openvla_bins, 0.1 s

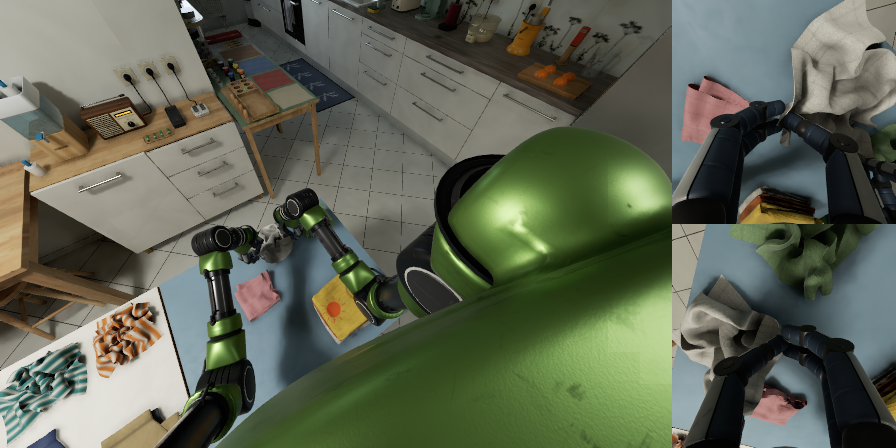R -168 39 859, 0 53 85, 96 24 -15, 0, tips 0 -4 142, 12 5 145, -12 4 144. L -292 111 813, 0 53 85, 47 -75 47, 0, tips 0 6 142, 12 -7 144, -12 -7 144. Base. Camera 1649, 0 -53 -85

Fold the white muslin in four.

127 126 123 128 128 128 0 128 128 128 128 128 128 128 128 128 126 127 123 128 127 126 0 128 128 128 128 128 128 128 128 128 128 128 128
